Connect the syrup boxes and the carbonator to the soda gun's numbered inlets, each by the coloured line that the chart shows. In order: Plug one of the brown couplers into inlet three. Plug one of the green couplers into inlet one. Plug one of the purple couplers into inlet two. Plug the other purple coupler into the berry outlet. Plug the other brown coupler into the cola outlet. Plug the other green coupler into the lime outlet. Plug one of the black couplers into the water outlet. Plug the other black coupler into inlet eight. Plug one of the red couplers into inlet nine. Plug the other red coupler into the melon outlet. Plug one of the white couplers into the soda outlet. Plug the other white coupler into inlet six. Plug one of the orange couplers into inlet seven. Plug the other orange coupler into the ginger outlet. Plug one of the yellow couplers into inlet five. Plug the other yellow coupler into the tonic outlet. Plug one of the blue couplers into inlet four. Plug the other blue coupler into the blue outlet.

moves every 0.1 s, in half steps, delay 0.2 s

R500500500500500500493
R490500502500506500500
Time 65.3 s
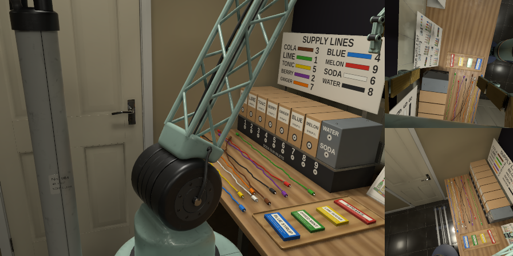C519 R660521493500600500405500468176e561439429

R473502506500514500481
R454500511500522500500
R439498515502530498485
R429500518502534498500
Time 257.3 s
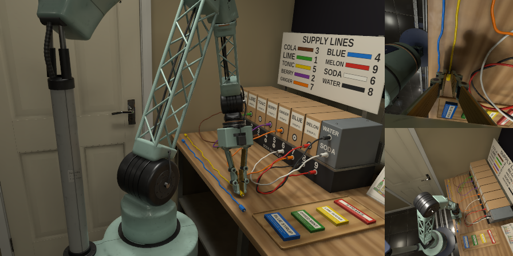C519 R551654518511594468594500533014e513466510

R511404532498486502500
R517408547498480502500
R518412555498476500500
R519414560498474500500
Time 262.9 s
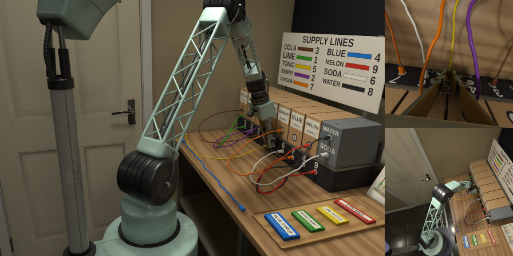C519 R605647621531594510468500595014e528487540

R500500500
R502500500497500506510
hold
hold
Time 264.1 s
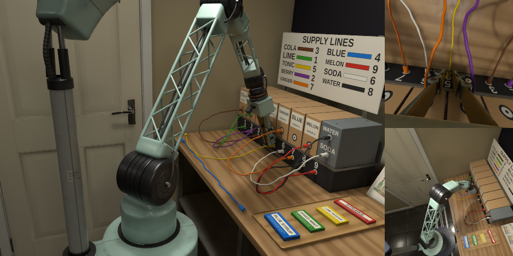C519 R603642620533594511468500595025e525485538

R449404488
R440414493498496502500
R431428504498490502500
R416458522498482502500
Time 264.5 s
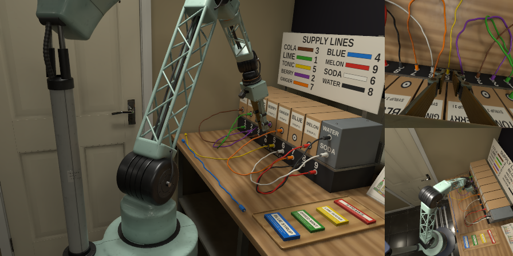C519 R592620617533594512468499595025e514474526

R405486538498474502500
R402500548498470502500
R400502546497470504500
R400504546499468504500
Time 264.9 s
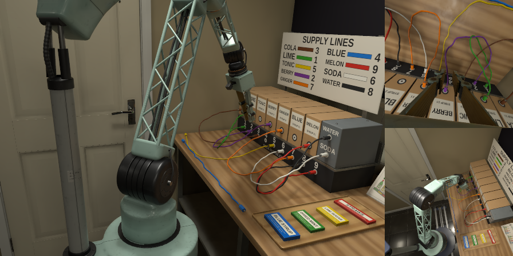C519 R573612622532593516453500589025e503468520

R400504548501468504500
R401506552501468504500
R403510554499466504500
R405516556499466504500
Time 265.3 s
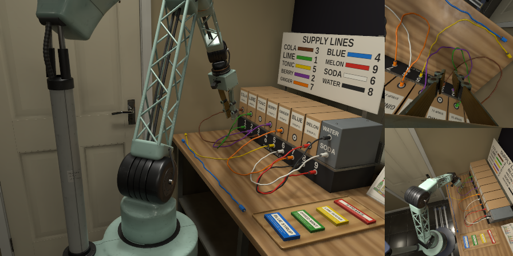C519 R551612632527594522435501576025e495467522

R408520559501466504500
R412526562503464505500
R415530564503462505500
R419536567501462504500
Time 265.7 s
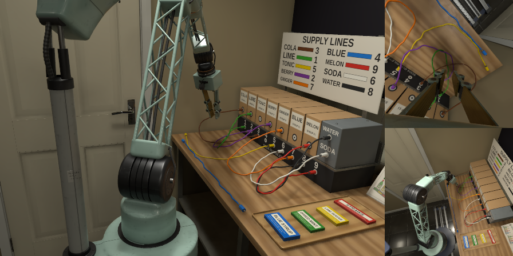C519 R533615643522594526420502560025e489469527

R424544572501462504500
R430548574503462505500
R432550573503462505500
R434550575504462503500
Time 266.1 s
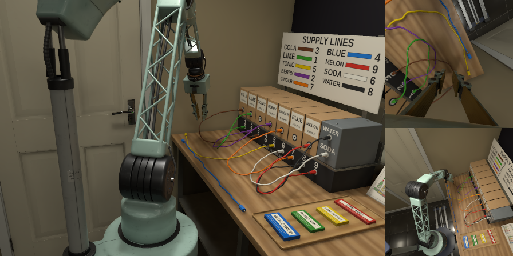C519 R514624660512594531405502532025e485474538

R436552573504464503500
R445560569503468505500
R457564560503474505500
R474554541504484503500
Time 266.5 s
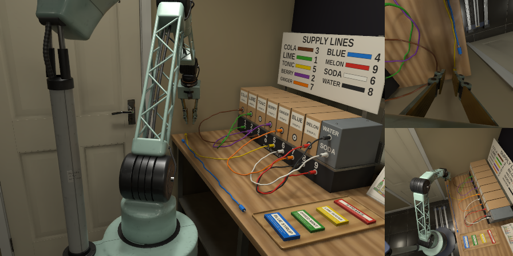C519 R500635675504595532400502506025e484483552

R491538521
R499522510
R501516506
R500508502
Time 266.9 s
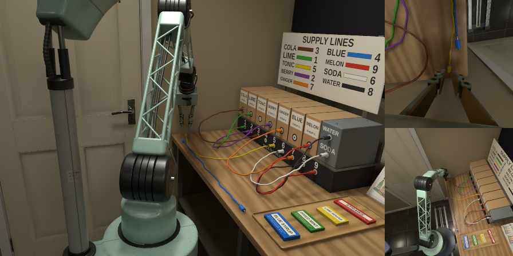C519 R496645683500595532400501497025e483492563

hold
hold
hold
hold
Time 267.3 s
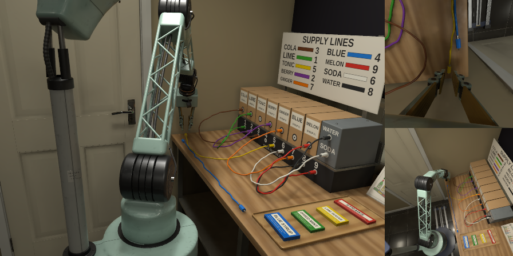C519 R495647683499594534400500497025e484493564

R500522500500498500500
R502542500500494500500
R502548500502494500500
R500538498502494500500
R500522498
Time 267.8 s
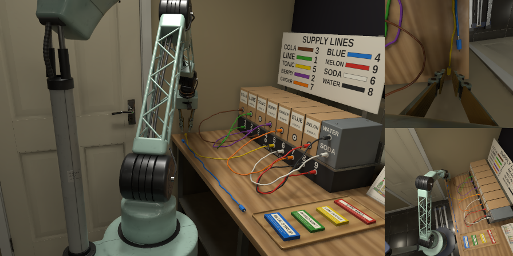C519 R496652683498594534400500495025e485495566

R500512500
hold
hold
R500502500500500500490
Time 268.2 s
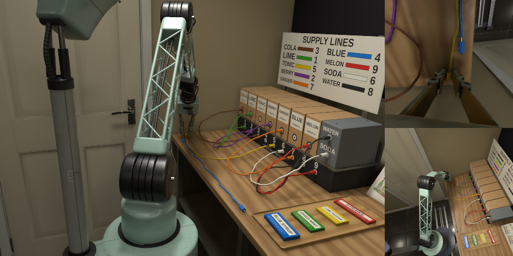C519 R496657683497594534400500492025e486497569

R500502500500500500475
hold
hold
hold
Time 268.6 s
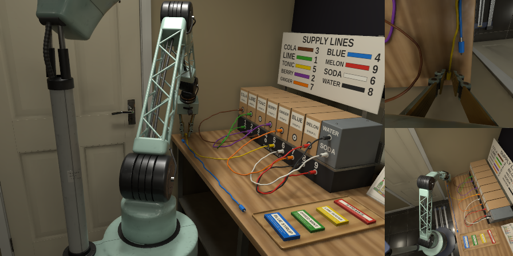C519 R496657683497594534400500492017e486497569

hold
R500478500
R500452500
R507424497500502500500
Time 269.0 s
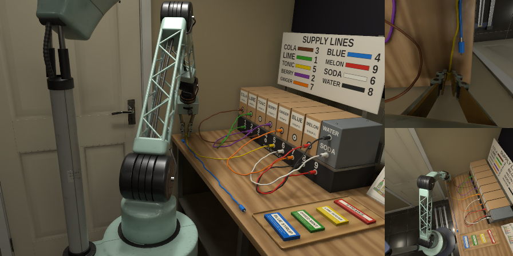C519 R496657683497594534400500492014e486497569

R515412494498506500500
R526406488498512502500
R537406485498518502500
R545408483498522500500
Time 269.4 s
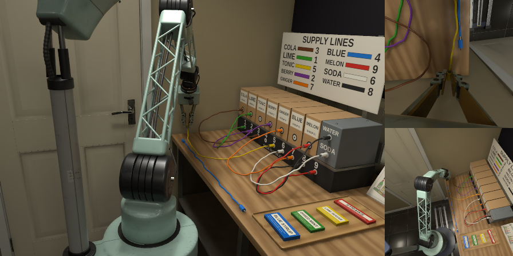C519 R498640682499594535400500495014e485490561

R549410481498524500500
R556416478500528498500
R562424477498530498500
R569438474498534498500
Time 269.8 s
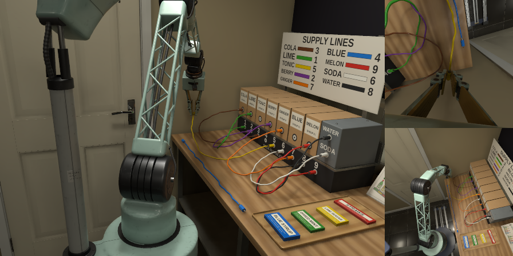C519 R508620678503594535401499512014e486482550

R575452471498536498500
R575466471498536498500
R575478471498536498500
R577490473498538498500
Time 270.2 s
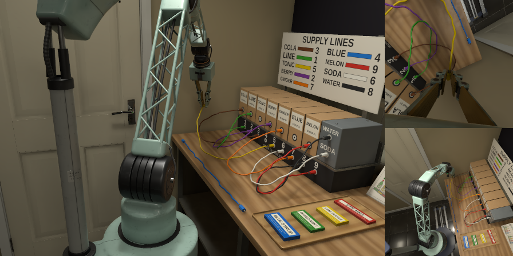C519 R523607672512594533407499536014e489476542

R575496473498538498500
R575502471498536498500
R575508471498536498500
R577514471498538498500
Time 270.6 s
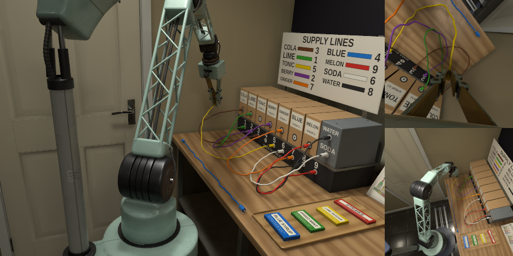C519 R539604666519594528420498560014e493476539

R577518473498538498500
R575522473499536496500
R577530471499536496500
R579542473498536498500
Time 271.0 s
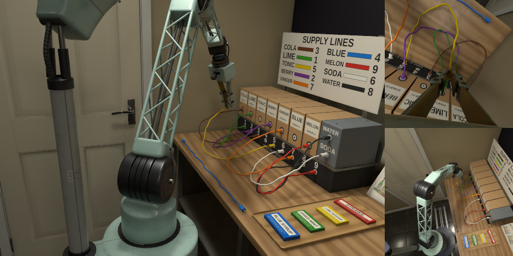C519 R554607660525594522437498578014e498477540

R580550478498534498500
R581548488498528498500
R579542500499520496500
R562530507500510498500
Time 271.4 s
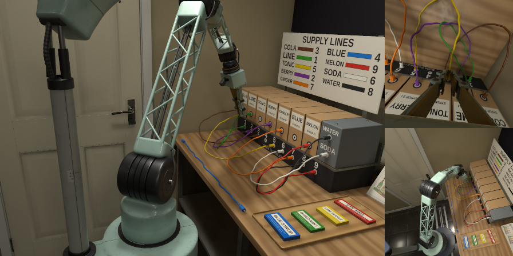C519 R573616654530594513462499593014e506482545

R539516508
R521506505
R512504504
R506502503
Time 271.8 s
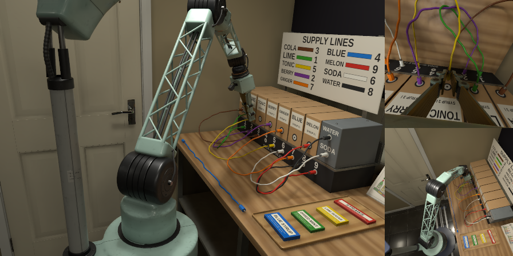C519 R585622656531594511469500595014e513489551

hold
hold
hold
hold
R515500506
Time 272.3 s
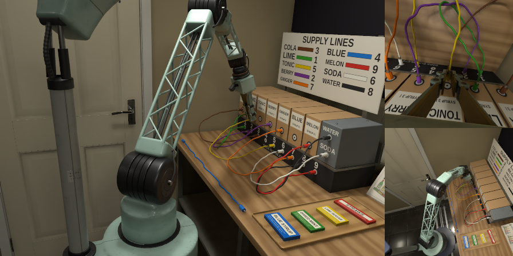C519 R586622656532594511469500595014e514489551

R529498510
R529500508498500500500
R519500505
R515500506
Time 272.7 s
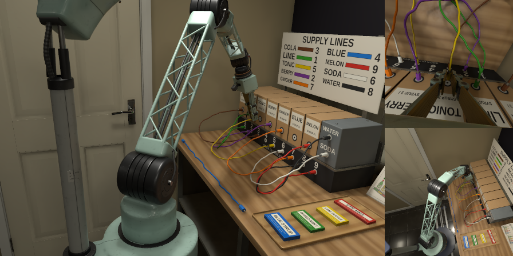C519 R590622657532594510469500595014e516491552

R515500506
R517500507
R519500507
R517500507
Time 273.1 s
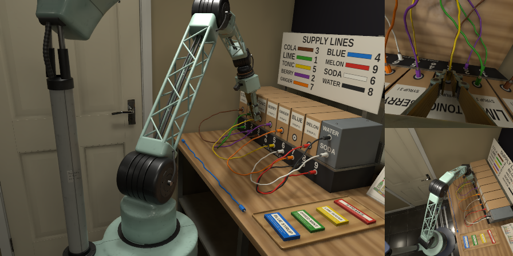C519 R592622658532594510469501595014e518493554

hold
hold
R502500502503500496500
R496500499
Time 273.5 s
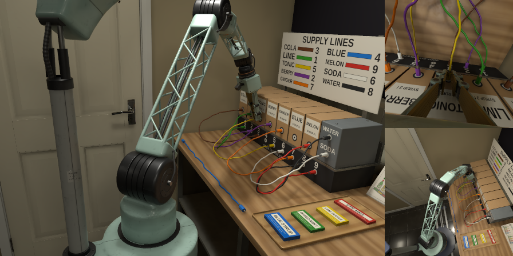C519 R594622659531594510468501595014e519494554

hold
hold
R502500500
R502500500500500500510
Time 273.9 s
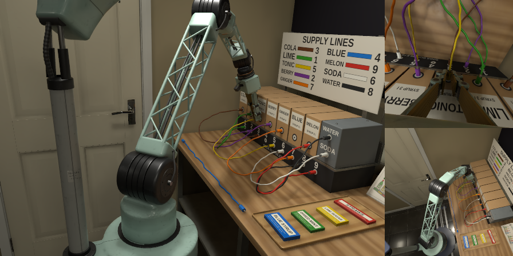C519 R594622659533594511468500595014e518492553

R502500500500500498500
R502500500
hold
hold
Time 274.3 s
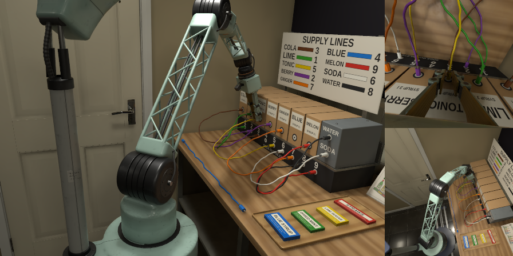C519 R594622659532594511468500595024e518493554

hold
R484484496
R467464491
R444450485500492500500
R429454485500484500500
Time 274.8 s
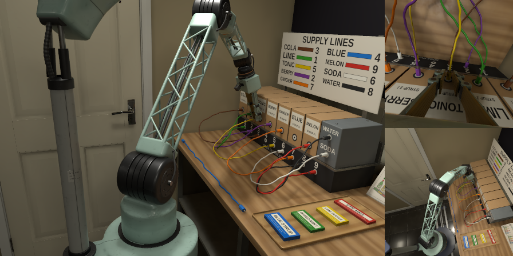C519 R593621658532594511468500595025e517492553

R423470490500474500500
R424490495498468502500
R427504499498464502500
R427502499497464504500
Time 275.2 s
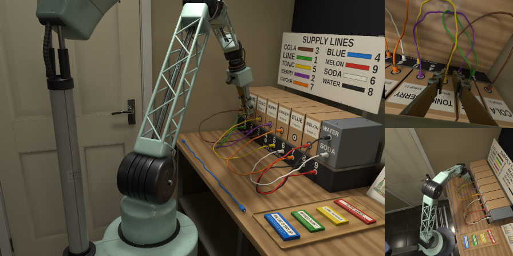C519 R578611656532593516457500590025e508483545

R427502499499464504500
R430504497499464504500
R428508497499464504500
R427510499499462504500
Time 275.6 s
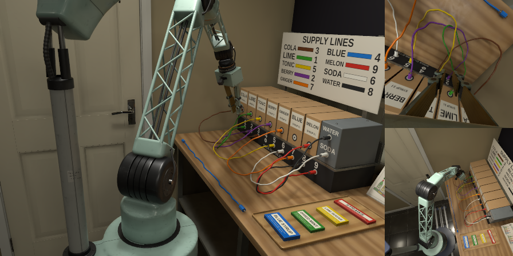C519 R562612656527593523434501575025e501477539

R427514499499462504500
R427518499499464504500
R428520497500464502500
R427524499500462502500
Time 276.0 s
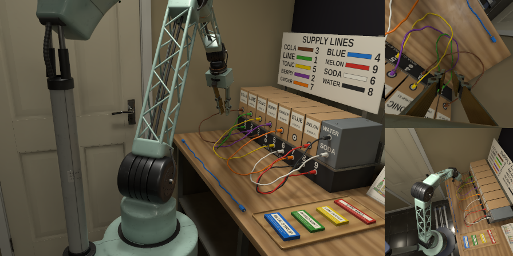C519 R548614655521594528418501557025e496474535

R427528499499462504500
R427534499497464504500
R427536499499464504500
R425540499499462504500
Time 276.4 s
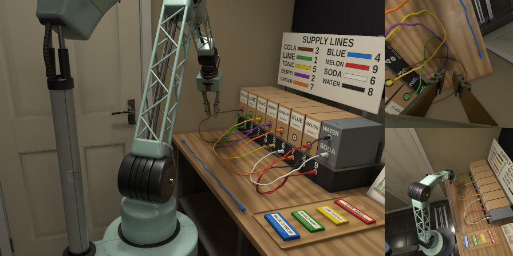C519 R532618655513594533405502532025e492472534

R430540497499462504500
R428542497499462504500
R427542499499464504500
R427544499499464504500
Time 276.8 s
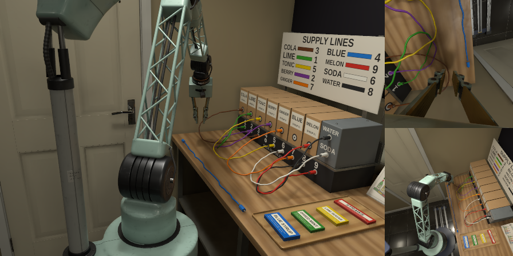C519 R514627654502594534400502501025e489473536

R435552504499466504500
R444560508499472504500
R466554511499484504500
R486536510
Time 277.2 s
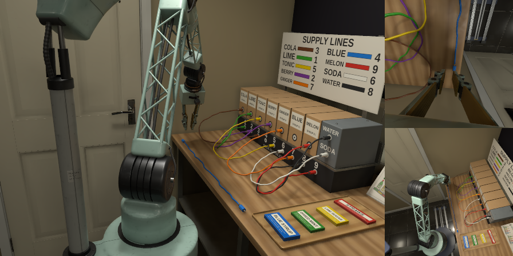C519 R498637654493594533403502475025e487477542

R497522508
R499514504
R500508502
hold
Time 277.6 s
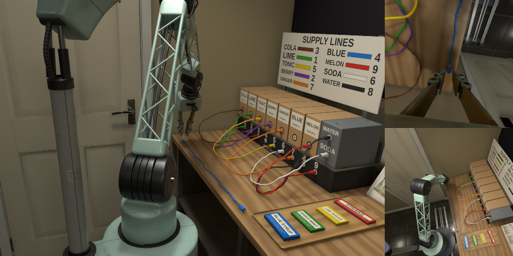C519 R493646656489594532405500468025e487481549

R500502500
hold
hold
hold
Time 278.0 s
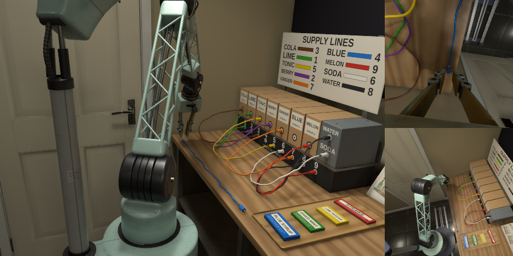C519 R493647657489594532405500468025e487482550

R502520500
R502540502
R501546504
R500536500
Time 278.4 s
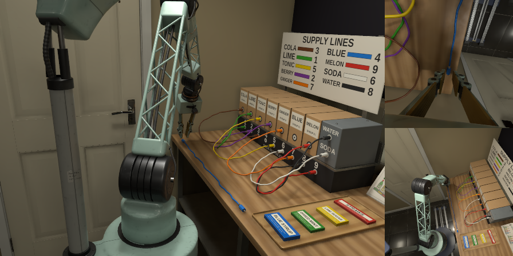C519 R493650657489594532405500468025e487483551

R502522500
R502510500
R500504500
hold
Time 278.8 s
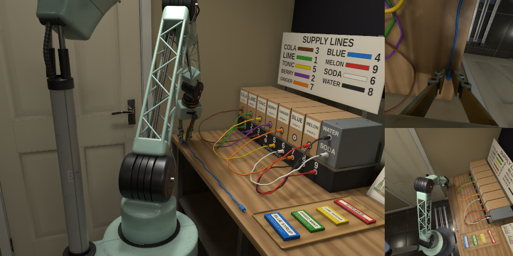C519 R494657657489594532405500468025e489486556

hold
R500502500500500500490
R500502500500500500490
R500502500500500500490
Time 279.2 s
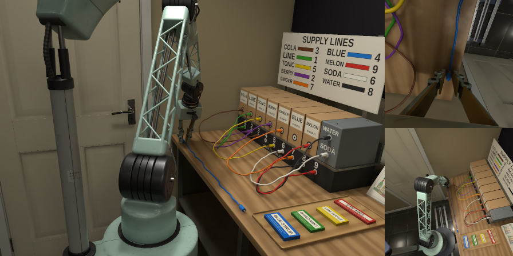C519 R494657657489594532405500468025e489487556

hold
R500500500500500500484
hold
hold
